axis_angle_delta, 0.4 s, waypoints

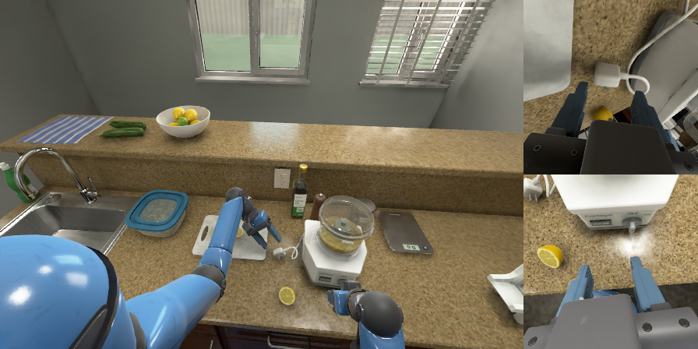R 459 -49 1062, 46 20 -87, 40 -91 0, 50. L 589 220 993, -4 -67 -74, 34 -71 62, 57. Base. Head 25 38. Camera 109 36 1722, 71 33 -62, 42 -91 0

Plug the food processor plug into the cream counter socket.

right position: 0.0 0.0 0.0
left position: 0.0 -1.4 -2.3; rotation: 0.13 0.47 -0.87 1.5; gripper: 5.4
base: 0.0 0.0 0.0
head: -0.1 0.0
